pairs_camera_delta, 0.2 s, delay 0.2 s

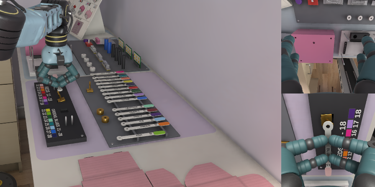R -245 -18 924, -7 90 43, -93 10 -36, 0, tips 19 -8 108, 19 8 109, -19 8 109, -19 -8 109. L -273 -400 1240, -8 90 43, 38 42 -82, 112, tips 19 66 131, 19 -66 131, -19 -66 131, -19 66 131. Base. Camera 1216, 8 -90 -43

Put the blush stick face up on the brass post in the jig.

R: position x=-1 y=+7 z=+3 rotation rx=+0.0 ry=-0.5 rz=-0.2 grip=+1 thumb thumb_x=+0 thumb_y=+3 thumb_z=-2 index index_x=+0 index_y=-3 index_z=-2 middle middle_x=+0 middle_y=-5 middle_z=-3 ring ring_x=+0 ring_y=+5 ring_z=-3 | L: position x=+0 y=+0 z=+0 rotation rx=+0.1 ry=+0.0 rz=+0.0 | base forward=+0 left=+0 turn_left=+0.0
